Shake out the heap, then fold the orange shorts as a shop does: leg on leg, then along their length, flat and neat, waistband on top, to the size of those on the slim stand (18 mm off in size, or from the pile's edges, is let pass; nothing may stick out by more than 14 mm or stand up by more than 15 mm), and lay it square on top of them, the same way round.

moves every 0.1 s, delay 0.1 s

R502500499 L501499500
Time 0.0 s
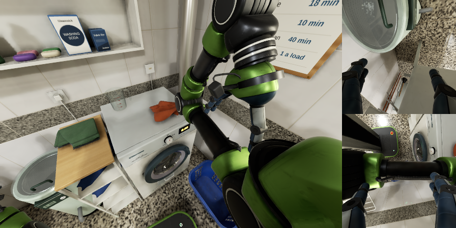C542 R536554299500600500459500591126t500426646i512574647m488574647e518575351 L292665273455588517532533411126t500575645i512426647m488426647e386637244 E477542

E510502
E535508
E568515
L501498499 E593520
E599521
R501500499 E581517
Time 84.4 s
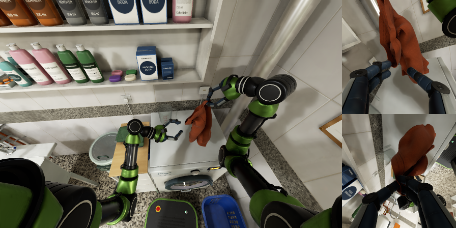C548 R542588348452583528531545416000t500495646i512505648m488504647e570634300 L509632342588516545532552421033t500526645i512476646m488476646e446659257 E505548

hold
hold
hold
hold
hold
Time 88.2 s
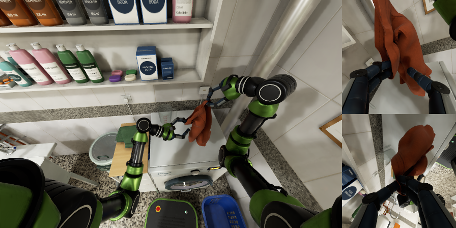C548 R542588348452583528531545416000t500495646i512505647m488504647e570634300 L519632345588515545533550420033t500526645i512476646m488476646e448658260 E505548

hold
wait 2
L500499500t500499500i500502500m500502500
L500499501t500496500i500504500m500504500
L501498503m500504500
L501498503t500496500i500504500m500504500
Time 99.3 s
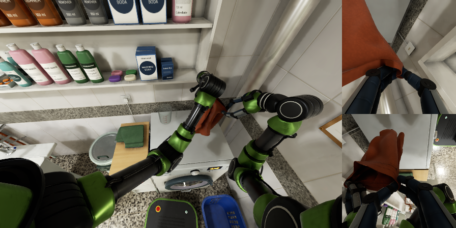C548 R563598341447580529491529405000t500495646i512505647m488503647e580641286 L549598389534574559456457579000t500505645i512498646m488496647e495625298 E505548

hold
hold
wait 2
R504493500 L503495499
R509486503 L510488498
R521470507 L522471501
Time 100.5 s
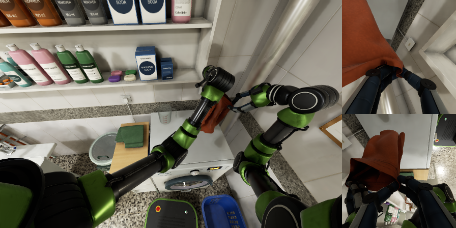C548 R564597343446579529491529405000t500495645i512505647m488503647e578642286 L550597389533574559456457579000t500505645i512499646m488496647e493626296 E505548

R521463504 L520463505
R504497499 L503497500
R481535492 L480536493
R489515495 L489516496
R515467503 L515467503
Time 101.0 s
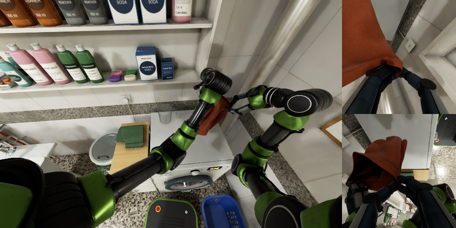C548 R565597343446579529491529405000t500495645i512505647m488504647e580640288 L551597389533574559456457579000t500505645i512499646m488496647e495623297 E505548

R513470502 L512470503
R489517495 L487517495
R474545490 L473545491
R484525494 L484525495
R501496498 L501495500
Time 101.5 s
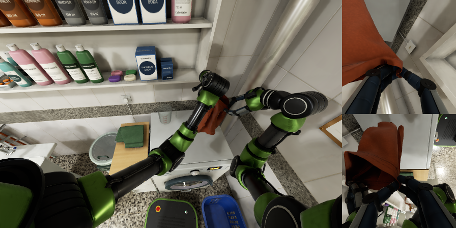C548 R562601342446579529491529405000t500495645i512505647m488504647e576643284 L548601388533574559456457579000t500505645i512499646m488496647e492627295 E505548

R511485501 L511486502
hold
hold
R501498499
hold
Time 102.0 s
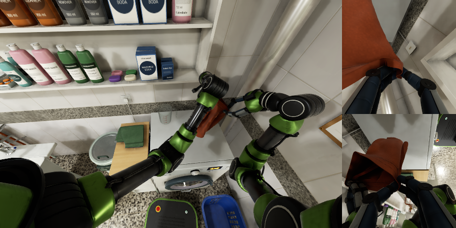C548 R565598343447579529491529405000t500495645i512505647m488504647e580641286 L551599389534574559456457579000t500505645i512499646m488496647e496624297 E505548

hold
hold
L499499499
hold
hold
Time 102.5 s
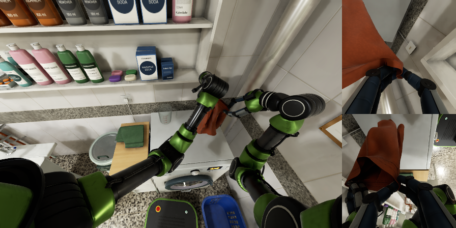C548 R565598343447580529491529405000t500495645i512505647m488504647e581641286 L551598389534573559456457579000t500505645i512499646m488496647e496624297 E505548

hold
hold
hold
hold
hold
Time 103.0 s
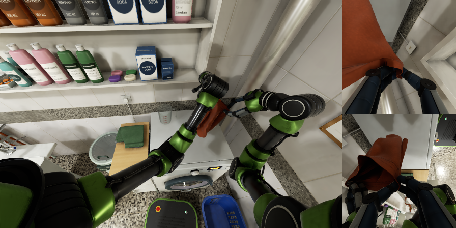C548 R565598343447580529491529405000t500495645i512505647m488504647e581641286 L551598389534573559456457579000t500505645i512499646m488496647e496624297 E505548

hold
hold
hold
hold
hold
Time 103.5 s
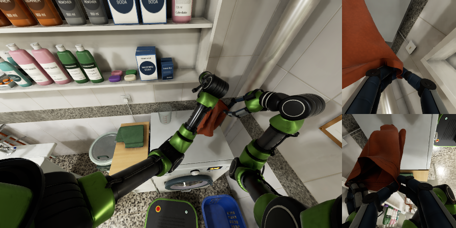C548 R565598343447579529491529405000t500495645i512505647m488504647e581641286 L551598389534573559456457579000t500505645i512499646m488496647e496624297 E505548

hold
hold
hold
hold
hold
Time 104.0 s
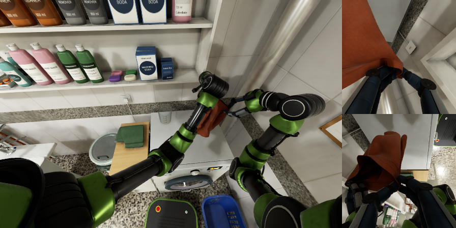C548 R565598343447579529491529405000t500495645i512505647m488504647e581641286 L551598389534573559456457579000t500505645i512499646m488496647e496624297 E505548

hold
hold
hold
hold
hold
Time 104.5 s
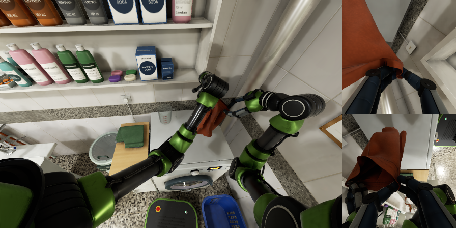C548 R565598343447579529491529405000t500495645i512505647m488504647e581641286 L551598389534573559456457579000t500505645i512499646m488496647e496624297 E505548

hold
hold
hold
hold
hold
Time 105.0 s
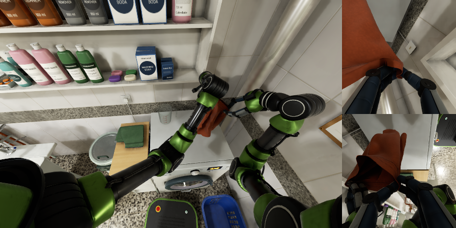C548 R565598343447579529491529405000t500495645i512505647m488504647e581641286 L551598389534573559456457579000t500505645i512499646m488496647e496624297 E505548

hold
hold
hold
hold
hold
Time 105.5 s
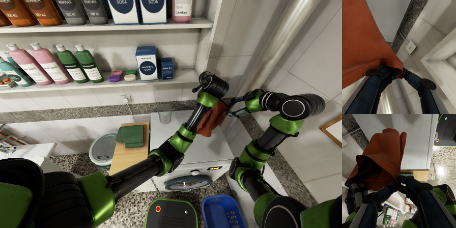C548 R565598343447579529491529405000t500495645i512505647m488504647e581641286 L551598389534573559456457579000t500505645i512499646m488496647e496624297 E505548

hold
hold
R511503501499503499500 L510503503503502498500
R523506504498505498500 L522507506506503496500
R534510506497507497500 L533511509508504494500
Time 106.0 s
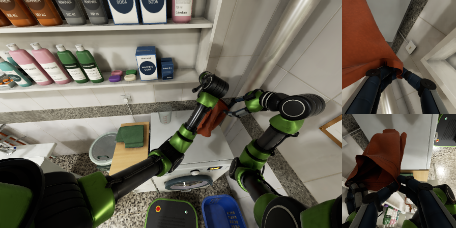C548 R567599343447580529490528405000t500495645i512505647m488504647e582641286 L553599389535573559456457579000t500505645i512498646m488496647e497624297 E505548

R539511507496508497500 L538513510509504493500
R541512507496509496500 L539513510509505492500
R541512508496509496500 L539513510509505492500
R540511508496509496500 L538513511509505492500
R540511507496509496500 L538513511509505492500
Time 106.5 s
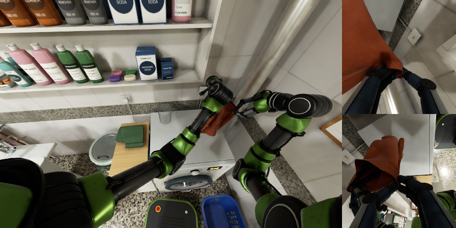C548 R580603346453583530482525405000t500495645i512505647m488503647e585640285 L566603393543564564456453576000t500505645i512498646m488496647e498625295 E505548

R541511507497509496500 L538513511509505492500
R538512506497508496500 L535514511509505493500
R523513502497507496500 L520515507
R505515498 L502516502503502497500
R489516494498503497500 L486517498500501499500
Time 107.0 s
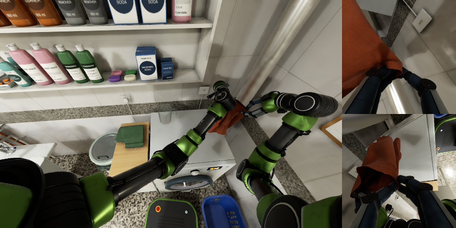C548 R595609350461587531472521406000t500495645i512504647m488503647e587640283 L581609397552552568456449574000t500505645i512498646m488496647e499624294 E505548

R481516492 L478517496499501500500
R478517491499501498500 L475517496498501500500
R478518491499501498500 L475518495498501501500
R475523490498501497500 L473523495497501501500
R472527490497501496500 L471528494496502502500
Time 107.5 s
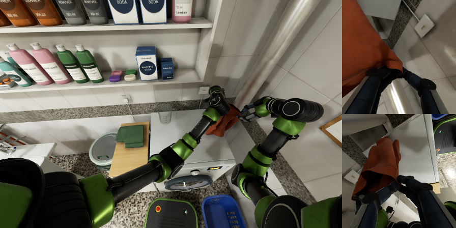C548 R589616348464588530471520407000t500495645i512505647m488503647e580646278 L575616396553554566456451575000t500505645i512498646m488496647e494631291 E505548

R469531489497502496500 L467532493495502502500
R467533489497502495500 L465534493494502502500
R467534488497502495500 L464534492494501502500
R467534489497502495500 L465534492494501502500
R467535488496502496500 L466535492494501502500
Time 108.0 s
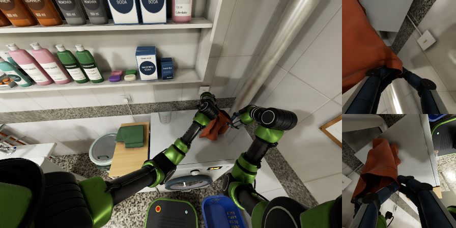C548 R579627345469591528470518406000t500495645i512505647m488503647e571652271 L565627393553559561458455579000t500505645i512498646m488496647e487637288 E505548

R467535489496502496500 L466535492494502502500
R467535489496502495500 L466535492494502502500
R467535489497502495500 L465535492494502502500
R467535489497502495500 L466535492493501502500
R467535489497502495500 L466534492493501502500
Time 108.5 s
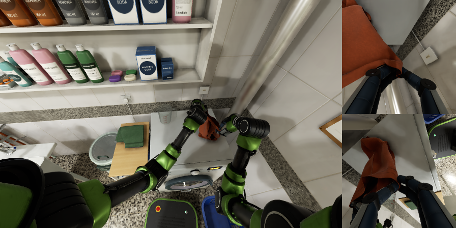C548 R565642342476594523468515406000t500495645i512505647m488504647e559658256 L551642389553565554461462584000t500505645i512498646m488496647e476646283 E505548

R467534489497502495500 L466534492493501502500
R467535489497502495500 L466535492494502502500
R467535489497502496500 L466535492494502502500
R466535489497502496500 L467535491494502502500
R467533489496502496500 L466532491493501503500
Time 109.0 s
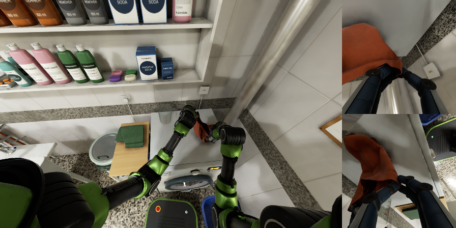C548 R554655338482596520466513407000t500495645i512505647m488504647e555659243 L539656386552571547463469588000t500505645i512498646m488496647e468651278 E505548

R467531489496501495500 L467530491493501503500
R467529489497501495500 L467528491493501502500
R467529490497502495500 L467528491493502502500
R467528490497502496500 L467528491493502502500
R467528490497502496500 L467527491494502502500
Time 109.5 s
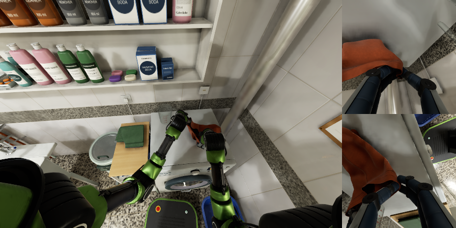C548 R542667335488598516465511407000t500495645i512505647m488504647e555660236 L527668383551577540466476591000t500505645i512498646m488496647e462654273 E505548

R467528490497502496500 L467527491494501502500
R467528490497502495500 L468527492494501502500
R468528490496502495500 L468528491493501502500
R468527490496502495500 L468528492493501502500
R468527490496502496500 L468528491493502502500
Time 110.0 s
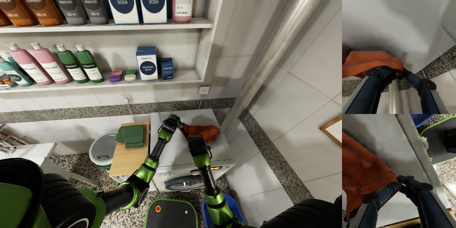C548 R529678331495599512463509408000t500495645i512505647m488504647e556660236 L515678380549581532468483593000t500505645i512498646m488496647e456656269 E505548

R468527490497502496500 L469527491494502502500
R472523491 L473522492495501502500
R477518492 L478518493
R482514493 L482514494
R485512494 L484511495
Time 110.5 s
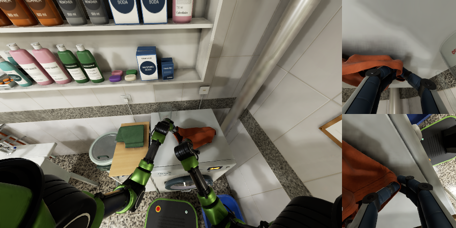C548 R519688328499600508461507408000t500495645i512505647m488504647e555660237 L505688376548584525469489594000t500505645i512498646m488496647e453657265 E505548

R489508496 L488508496
hold
hold
hold
hold
